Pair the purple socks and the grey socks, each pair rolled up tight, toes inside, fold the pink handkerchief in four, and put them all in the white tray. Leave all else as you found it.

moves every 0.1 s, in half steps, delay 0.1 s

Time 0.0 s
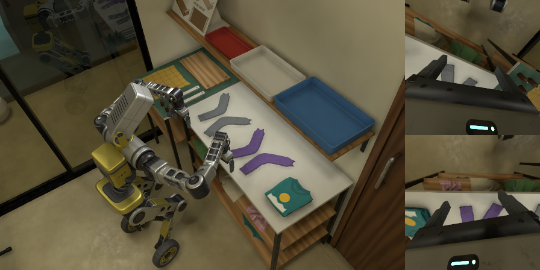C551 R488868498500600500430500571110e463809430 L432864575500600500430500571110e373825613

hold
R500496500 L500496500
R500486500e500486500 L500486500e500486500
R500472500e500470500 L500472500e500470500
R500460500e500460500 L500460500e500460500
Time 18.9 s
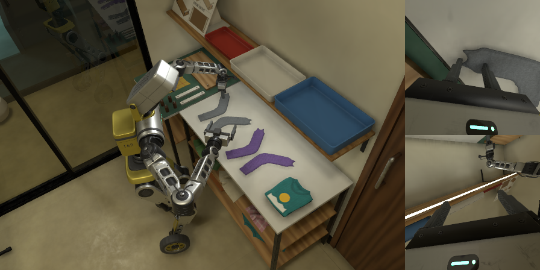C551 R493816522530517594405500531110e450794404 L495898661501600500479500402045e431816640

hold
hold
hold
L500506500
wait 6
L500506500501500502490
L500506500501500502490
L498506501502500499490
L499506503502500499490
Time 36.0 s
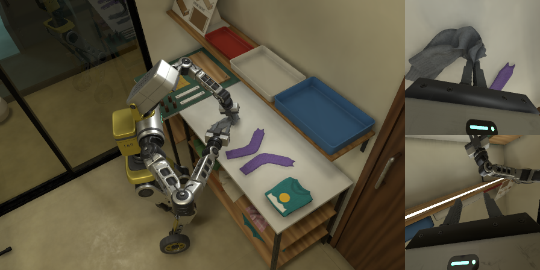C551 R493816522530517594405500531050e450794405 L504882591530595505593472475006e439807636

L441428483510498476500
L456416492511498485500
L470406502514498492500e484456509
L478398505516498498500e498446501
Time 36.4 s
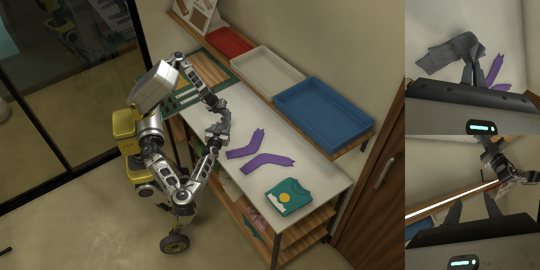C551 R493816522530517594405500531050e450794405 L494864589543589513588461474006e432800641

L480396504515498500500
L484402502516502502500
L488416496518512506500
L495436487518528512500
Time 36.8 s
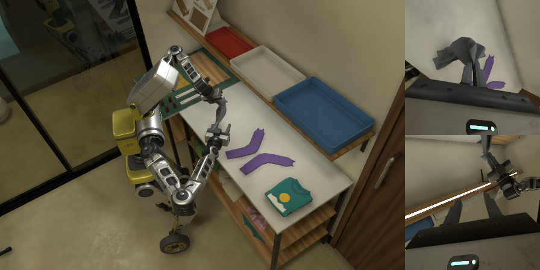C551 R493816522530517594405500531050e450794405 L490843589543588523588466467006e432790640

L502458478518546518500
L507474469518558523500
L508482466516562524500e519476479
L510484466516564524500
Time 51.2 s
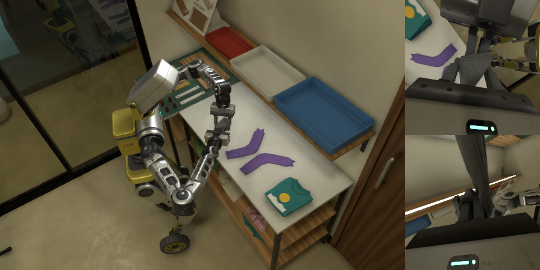C551 R493815522530517594406486533007e450794404 L491819517491596473405500531054e464785594

R500500500531516595500
R500500500530516594500
R500500500530518594500
R500502500530518594500e497522497
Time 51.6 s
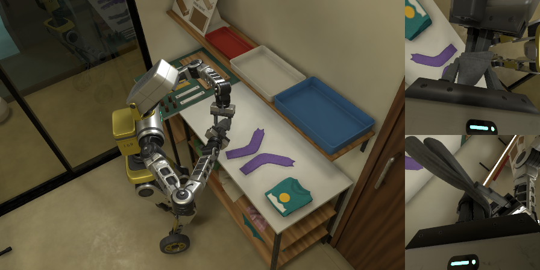C551 R493816522530517594447422531007e450794404 L491819517491596473405500531054e464785594

R500500500530516594500
R500498500530516594500e498500501
R500498500530516594500
R500502500530516594500
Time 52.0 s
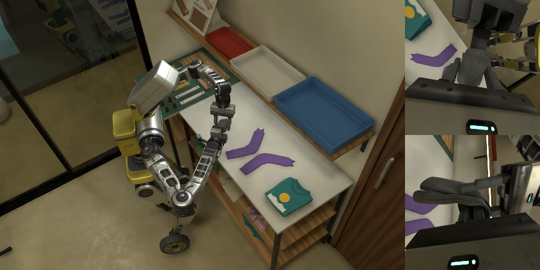C551 R493815522530517594517402512006e450795404 L491819517491596473405500531054e464785594

R500502500530516594500
R500498500530518594500
R500498500531518595500
R500500500531516595500
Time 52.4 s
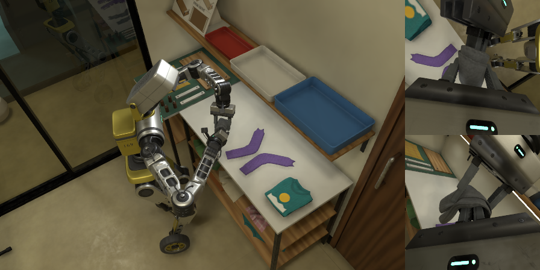C551 R493815522530517594578438486006e450794404 L491819517491596473405500531054e464785594

R502502499530516594500
R500500500528518594500
R498500501528516588500
R500500500518510553500
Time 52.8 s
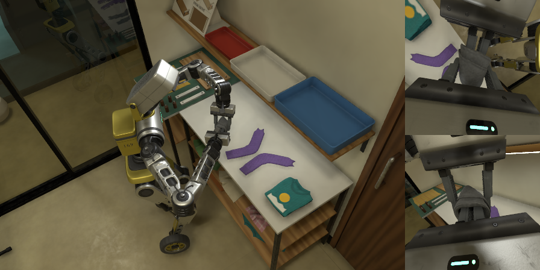C551 R493816522530517594594509468006e450794404 L491819517491596473405500531054e464785594

hold
R500498500501500502500
hold
hold
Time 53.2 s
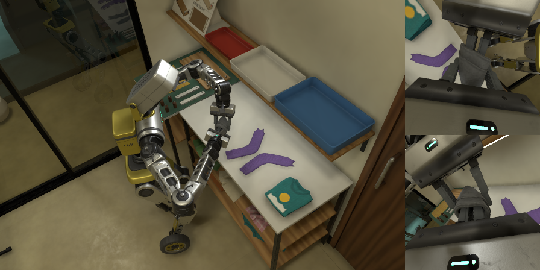C551 R493816522530517594591526467006e450795404 L491819517491596473405500531054e464785594

hold
hold
hold
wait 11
L503502503499498492521
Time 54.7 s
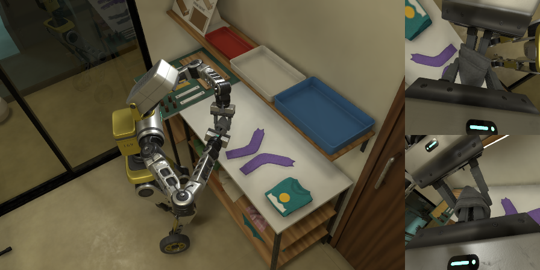C551 R493816522530517594591525467006e450795404 L491819517491596473405500531054e464785594

L507504506498496484500
L511504511496494469500
L514506514494490459500
L516506517493488453500
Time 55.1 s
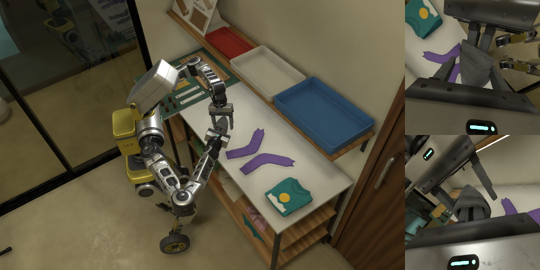C551 R493815522530516594591525467006e450795404 L494820520513594470406521525075e461784602

L516504517494488450500
L516502517493490453500
L513500516493490457500
L510500513494492466500
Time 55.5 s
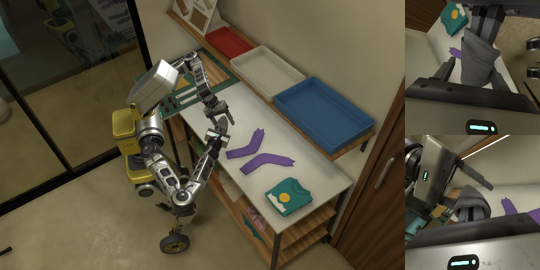C551 R493816522530517594591525467006e450795404 L497821523548582468418555516075e457783611

L508500508497496477500
L503500503500498489500
hold
L500500500
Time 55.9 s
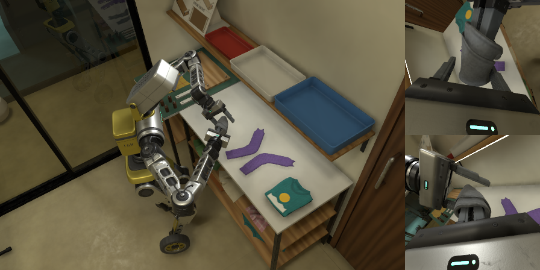C551 R493816522530517594591525467006e450795404 L498821524558575468424564513075e456784613

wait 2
L500500500500500500460
L500500500500500500460
L500500500500500500460
L500500500500500500490
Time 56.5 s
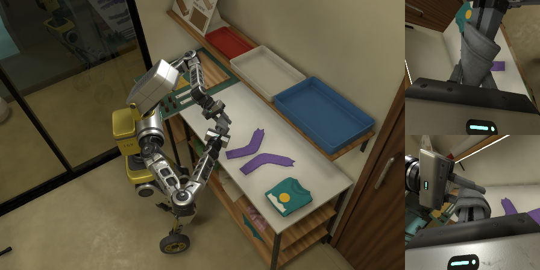C551 R493815522530517594591525467007e450795404 L498821525557576469424563514025e456784613

L499498498498500501490
L499498498498500501490
L499500498500500500490
L499498498499500498490
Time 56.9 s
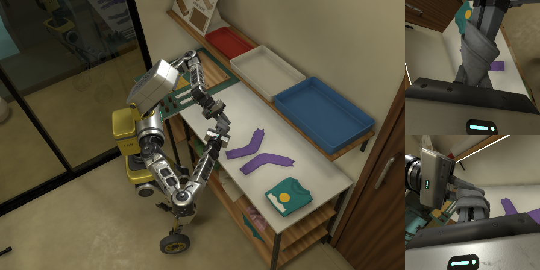C551 R493815522530517594591525467007e450795404 L498821525557576468423563514019e456784613

L499498498499500498491
L499498498500500500491
R503502501 L501498497500500500491
L501498497
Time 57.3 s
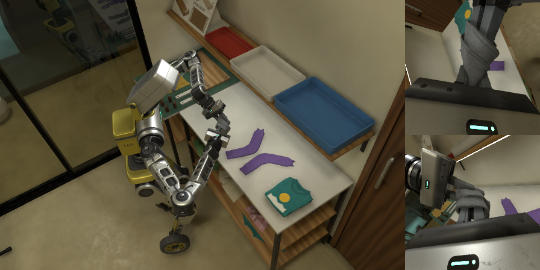C551 R493815522530517594591525467007e450795404 L498821525556576469423563514018e456784613

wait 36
R501502502501502502510
R501502502501502502505
L499498498
L499498498499500498492
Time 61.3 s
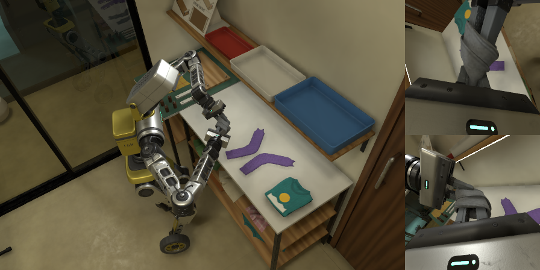C551 R493815522530516594591525466012e450795404 L498821525557576468423563514015e456784613

L499498498499500498492
L499500498499500498493
L500500500500500500493
L502500504500500500493
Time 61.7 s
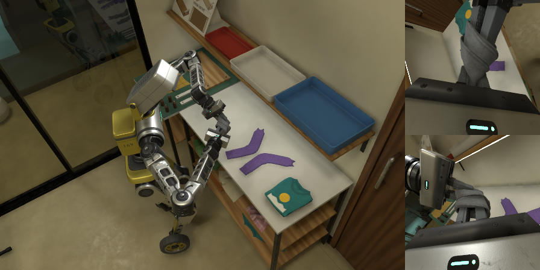C551 R493816522530516594591525466012e450795404 L498821525557576468424563513014e456784613

L505500511
L507504521
L510506528
L511506532
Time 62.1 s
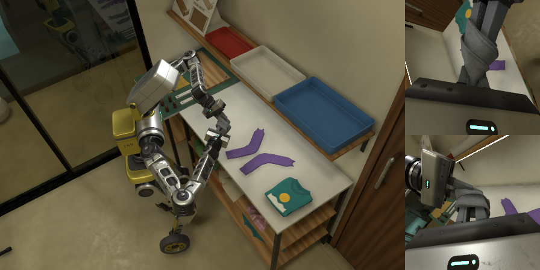C551 R493816522530516594591526466012e450794405 L499821527557576468424563513013e454785617

L511506532
L509506533
L511506537
L513508542e476506532
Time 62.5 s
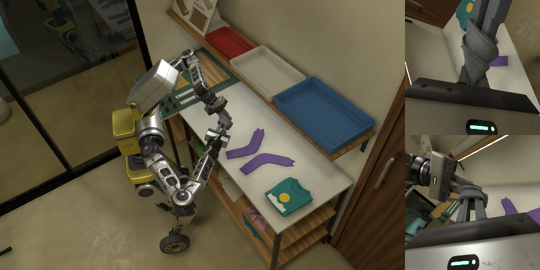C551 R493816522530516594591526466012e450794404 L501823535557576468424563513013e451787623

L513508542e476504530
L509504533
L506502519
L503502507
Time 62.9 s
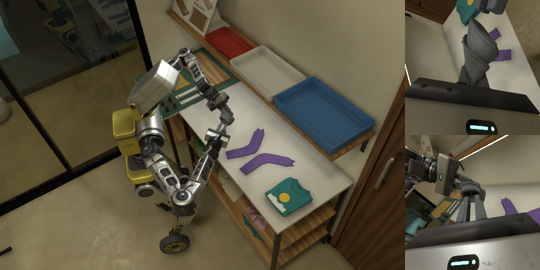C551 R493816522530517594591526466012e450795404 L504824543557576468424563513013e447788628

hold
hold
hold
B499500503
B495500512
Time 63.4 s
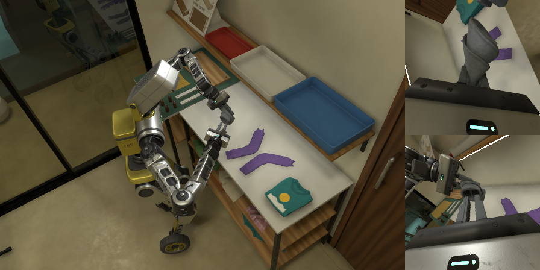C551 R493816522530516594591526466012e450795405 L504824543557576468424563513013e446788628

B490500525
B484499538
B479499550
R498500501500498500500 L498498501 B476499559
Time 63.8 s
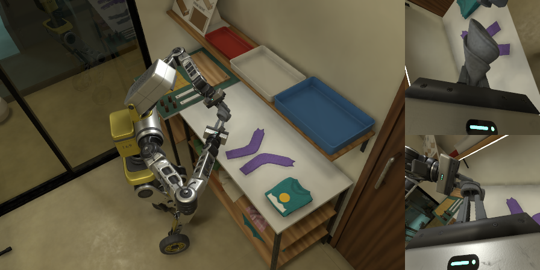C551 R488816530521517596593526475012e456795410 L496824552560576474423563506013e428788632

R499500503 B473499565
L499500503 B471498570
B470498573
B471498573
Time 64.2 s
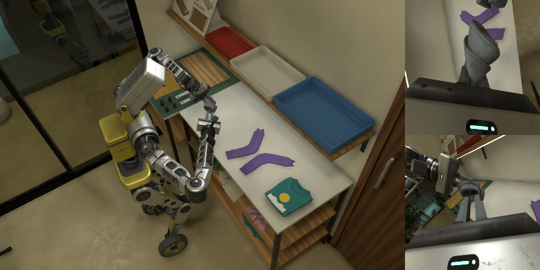C551 R472816547500517599597526495012e467795424 L475824570564576487423563490013e391788634

R500500500 B472498570
B473498565
B476498558
B481499549
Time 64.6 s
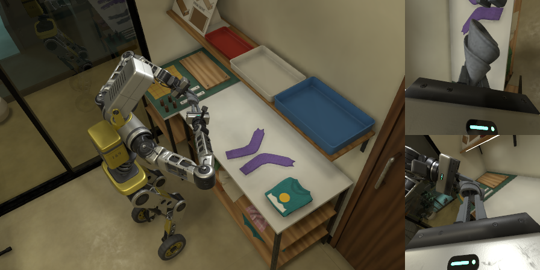C551 R452816560479517596595526516012e474795437 L451824583566575500427564475013e356788628

R502500499 B485500537
B490500525
R501500497 L502500499 B495500512
R504500498500502500500 L504500498 B499500500
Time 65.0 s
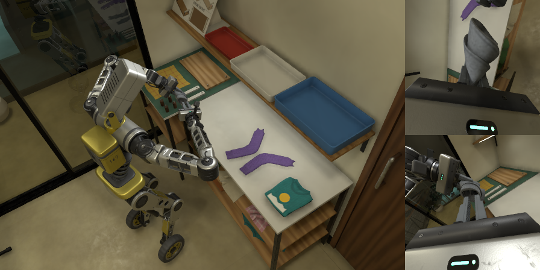C551 R442815564470517594593526526012e475795443 L439824588565575507430564467013e343788624

B501500491
R500500500 L502500499 B501500484
B500500477
R501500497 B499500470
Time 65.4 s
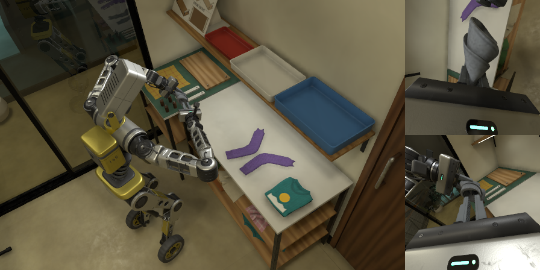C551 R445816562474517595594526522012e473794438 L442824585565576505429563470013e349788625

B499500463
L499500498 B500500456
B500500450
L502500499 B500500445
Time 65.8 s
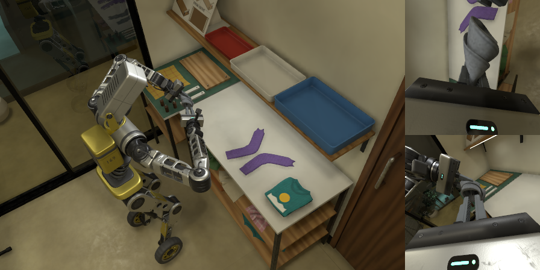C551 R451816550486517598596526510012e462795423 L451824574565576497426563478013e365788625

B500500440
B500500435
B500500430
L499500498 B500500426
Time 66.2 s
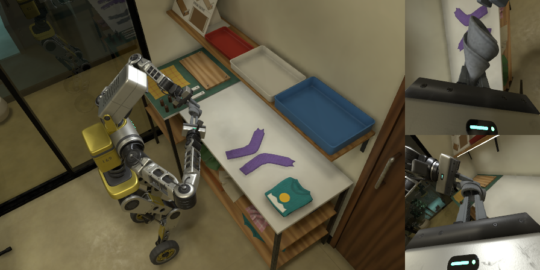C551 R458816532505517599596526491012e444795404 L463824555564576484423563493013e389788621

B500500424
B500500422
R499500498 B500500420
B500500418
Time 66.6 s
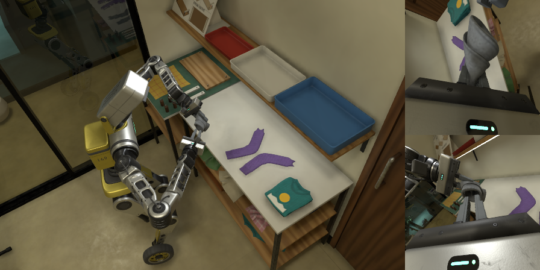C551 R462816507528517595591526468012e417795387 L472824529558576470423563511013e417788610

R500500500 B500500418
B500500419
B500500420
B500500421
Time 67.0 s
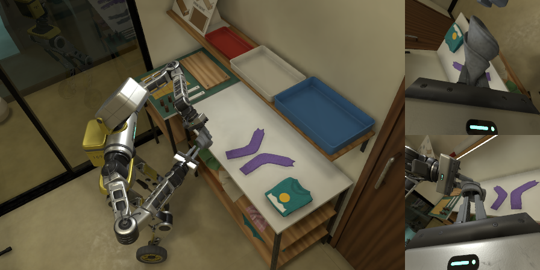C551 R459816481551517585581526447012e386795376 L475824499549576456429563530013e441788592

B500500423
B500500427
B500500430
B500500434
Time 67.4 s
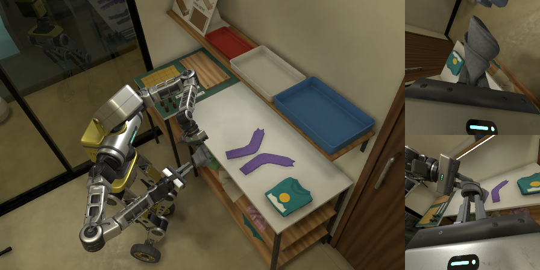C551 R451816459569517570566526429012e356795373 L470824473537576446438563546013e459788571

B500500439
B500500445
B500500450
B500500456
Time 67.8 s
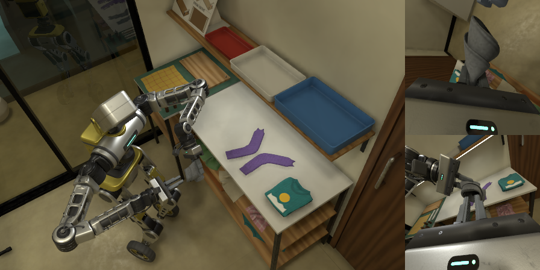C551 R441816442581517556552526418012e333795376 L462824453527576440447563557013e469788553

B500500463
R501500502 L501500502 B500500470
B500500477
B500500484
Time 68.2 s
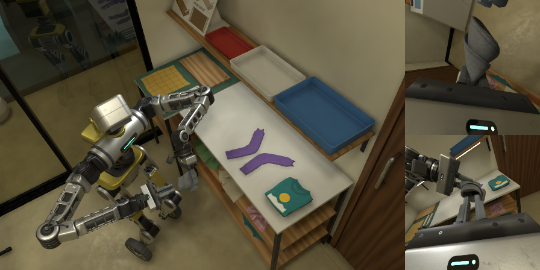C551 R434816434587517547543526413012e321795379 L456824442520575438454563562013e474788542

R503500501 L501500502 B500500491
B503500497
B511500500
B523500501
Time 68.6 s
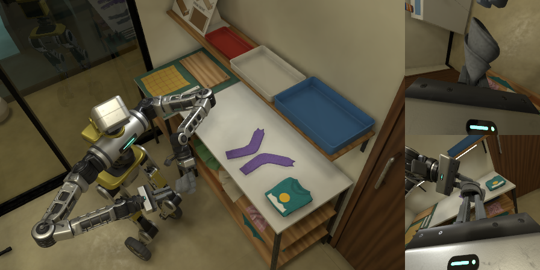C551 R433815432588517545541526412012e321794378 L456824440519575437455564563013e476788539

B536500500
B547500500
B555500500
B560500501
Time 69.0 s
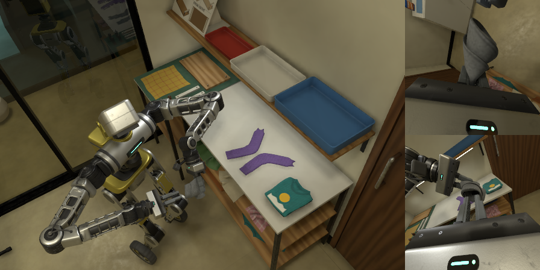C551 R448816423588517545541526412012e337794368 L470824430519575437455564563013e492788529

B562500501
B560500501
B555500500
B548500500
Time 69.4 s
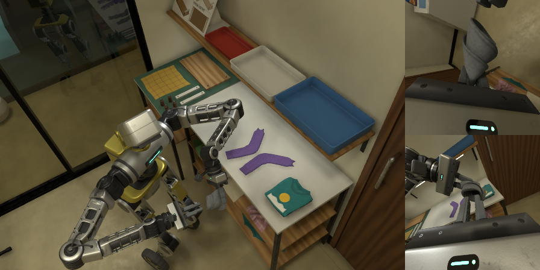C551 R471816407587517546541526412012e360794353 L493824415519576437455563563013e514789514

B539500501
B528500501
B516500500
R496498502
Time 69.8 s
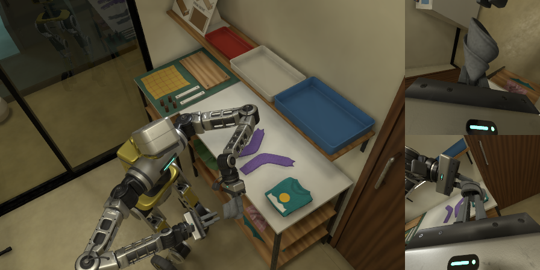C551 R484816399587517546541526413012e371794345 L506825406519576437455563563013e525789507

hold
B500500500
B502500500
B504500500
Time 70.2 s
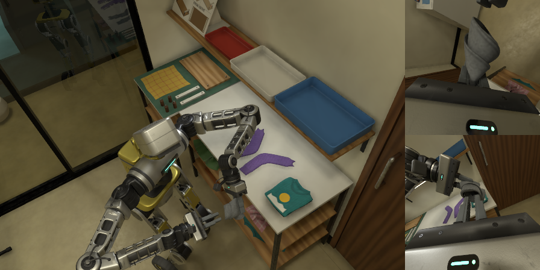C551 R484816399587517546541526412012e371794345 L506824406519575437455564563013e525788507

B504500500
B505500500
B505500500
B506500500
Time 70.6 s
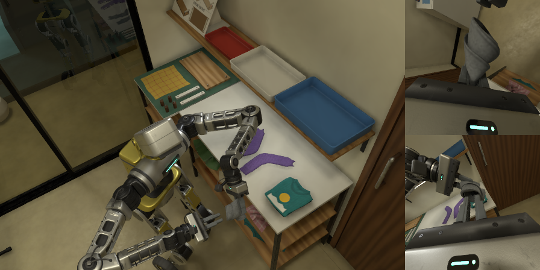C551 R486816398587517546541526412012e373794344 L508824405519575437455564563013e527788505

B507500500
B507500500
B507500500
B508500500
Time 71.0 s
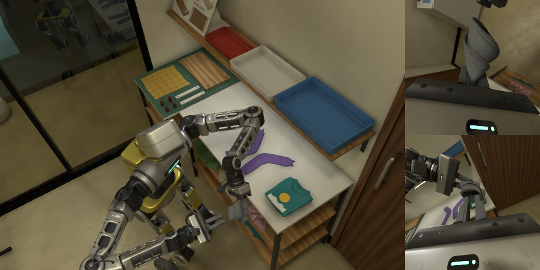C551 R488816396587517546541526412012e375794342 L510824403519575437455563563013e530789504

B509500501
B509500501
B509500500
B509500500
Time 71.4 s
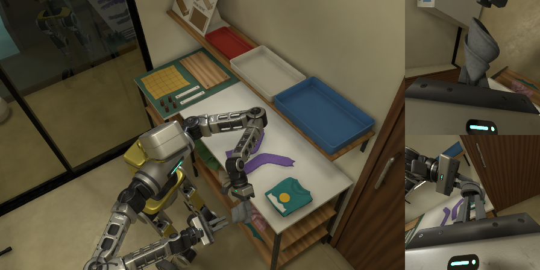C551 R492816394587517546541526413012e379794340 L514824402519575437455563563013e533789502

B510500500
B510500500
B511500500
B511500500
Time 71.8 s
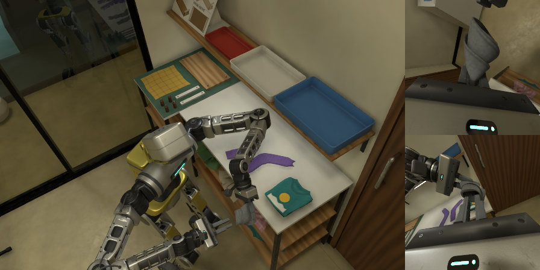C551 R495816391587517546541526413012e382794337 L517824399519575437455563563013e537789499

B511500500
B510500500
B510500500
B510500500
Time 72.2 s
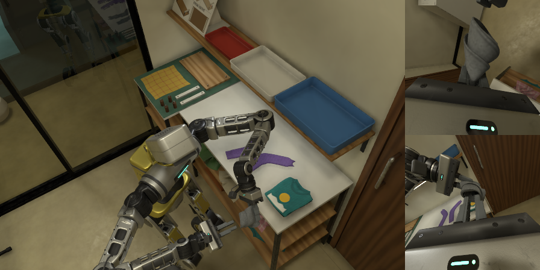C551 R499816389587517546541526413012e386794335 L521824396519575437455563563013e540789497

B511500500
B511500500
B510500500
B509500500
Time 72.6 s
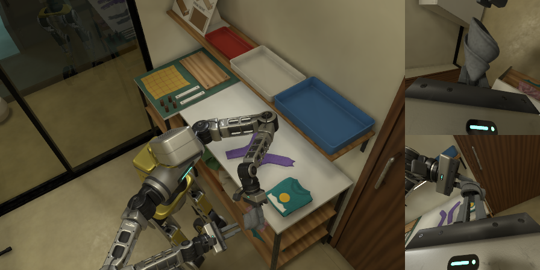C551 R503816386587517546541526413012e390794332 L525824394519575437455563563013e544788494

B509500500
B509500500
B509500501
B509500501
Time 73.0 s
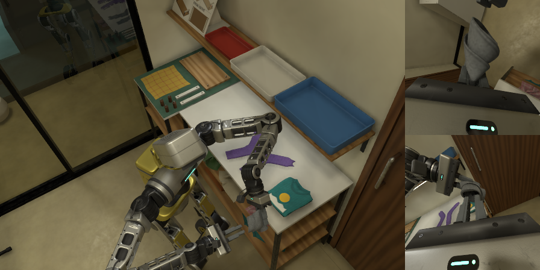C551 R506816384587517546541526413012e394794330 L529824392519575437455563563013e548788492

B508500500
B507500500
B506500500
B506500500
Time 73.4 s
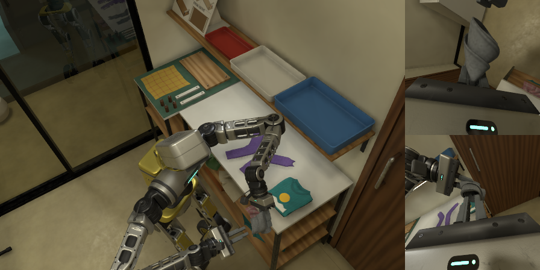C551 R509816382587517546541526413012e396794328 L532824390519575437455563563013e550788490

B505500500
B505500500
B504500500
B503500500
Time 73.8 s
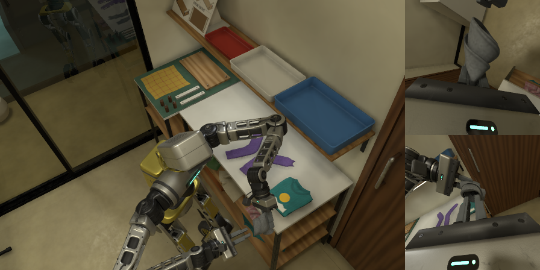C551 R511816381587517546541526413012e398794327 L534824389519575437455563563013e552788489

B502500500
hold
B501500500
hold
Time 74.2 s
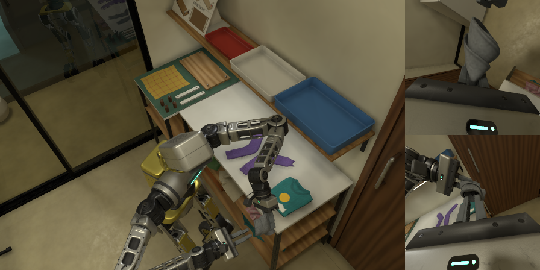C551 R512816380587517546541526413012e399794327 L534824388519575437455563563013e553789489

B500500501
B500500502
B500500503
B500500504
